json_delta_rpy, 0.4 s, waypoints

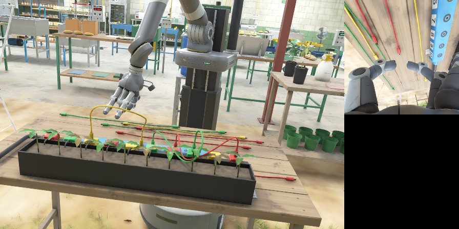R 576 -128 125, 8 -16 -98, 100 3 8, 24, tips 0 -25 157, 30 125 157, 0 23 160, -30 119 162. Base. Camera 1640 534 572, -87 -36 -34, -41 91 9

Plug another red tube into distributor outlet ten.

{"arm": {"position": {"x": -2.5, "y": -12.9, "z": -83.2}, "rotation": {"roll": -3.5, "pitch": -0.8, "yaw": 12.6}, "thumb": {"thumb_x": 0.0, "thumb_y": 0.1, "thumb_z": 0.1}, "index": {"index_x": 0.0, "index_y": 0.0, "index_z": -0.1}, "middle": {"middle_x": 0.0, "middle_y": 0.6, "middle_z": 0.4}, "ring": {"ring_x": 0.0, "ring_y": 5.5, "ring_z": -5.6}}, "base": {"forward": -0.1, "left": 0.0, "turn_left": 0.0}}
